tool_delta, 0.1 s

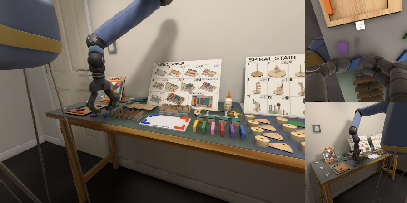R -274 230 700, 0 100 1, 65 -1 76, 33, tips 0 -28 158, 15 27 161, -15 27 160. Camera 254, -1 26 97, 100 5 0

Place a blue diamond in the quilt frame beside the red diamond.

R494503506500500494501t500500500i500500500m500500500
